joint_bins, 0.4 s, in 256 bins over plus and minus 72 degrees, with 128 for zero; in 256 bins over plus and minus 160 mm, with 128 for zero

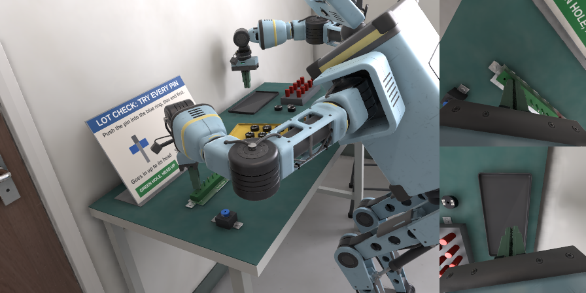R joints 134 25 -101 56 101 -90 -74, 673 -241 90, 1 0 -100, 97 24 1, 3. L joints 102 78 -63 109 88 -98 60, 451 449 44, -1 0 -100, 50 -87 -1, 3. Torso joints 303. Base. Camera -161 1093 575, 56 -71 -44, -82 -55 -16

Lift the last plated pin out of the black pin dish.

128 128 128 128 128 128 128 0 128 128 128 128 128 128 128 43 128 128 128 128
